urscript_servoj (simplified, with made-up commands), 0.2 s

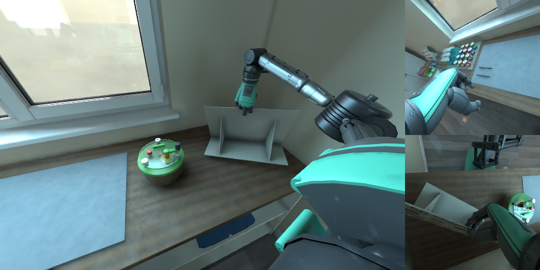R joints 81 72 -63 72 81 -104 -124, 465 -568 305, 32 -51 -80, -43 68 -60, 0, tips 15 41 124, 26 51 125, 7 55 124, -10 43 56, -22 42 51. L joints 10 57 26 128 47 -110 40, 389 428 352, 0 0 -100, -86 -51 1, 21, tips 15 -22 125, 15 -72 125, 7 -43 74, -10 -40 66, -22 -39 60. Torso joints 321. Base. Head -35 35. Camera 96 -51 611, 64 -47 -61, -57 -82 3
right: servoj([1.4122, 1.2523, -1.0958, 1.2486, 1.4200, -1.8142, -2.1707])
right: rq_move(255)
right: set_thumb([0.015, 0.041, 0.124])
right: set_index([0.026, 0.051, 0.125])
right: set_middle([0.007, 0.055, 0.124])
right: set_ring([-0.010, 0.043, 0.056])
right: set_little([-0.022, 0.042, 0.051])
left: servoj([0.1737, 0.9987, 0.4551, 2.2343, 0.8165, -1.9184, 0.6978])
left: rq_move(200)
left: set_thumb([0.015, -0.022, 0.125])
left: set_index([0.015, -0.072, 0.125])
left: set_middle([0.007, -0.043, 0.074])
left: set_ring([-0.010, -0.040, 0.066])
left: set_little([-0.022, -0.039, 0.060])
set_torso([0.321])
set_base([0.000, 0.000, 0.0000])
set_head([-0.6046, 0.6096])

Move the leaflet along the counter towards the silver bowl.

right: servoj([1.4406, 1.2427, -1.0834, 1.2437, 1.4069, -1.8530, -2.1692])
right: set_thumb([0.017, 0.073, 0.107])
right: set_index([0.020, 0.038, 0.119])
right: set_middle([0.005, 0.042, 0.118])
right: set_little([-0.021, 0.041, 0.051])
left: servoj([0.1718, 0.9974, 0.4579, 2.2347, 0.8163, -1.9183, 0.6962])
left: rq_move(201)
left: set_index([0.015, -0.071, 0.125])
left: set_middle([0.007, -0.043, 0.075])
left: set_little([-0.021, -0.039, 0.060])
set_base([0.000, 0.000, 0.0003])
